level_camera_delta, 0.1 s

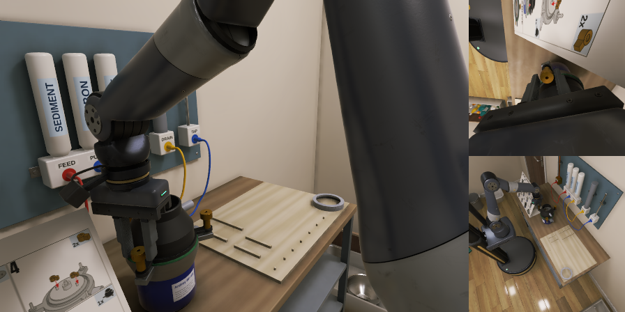R -167 282 409, 0 100 1, -97 0 22, 32. Base. Camera 457, -1 29 96, 100 4 0

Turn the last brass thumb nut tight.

R500500500500513500500 B500500500
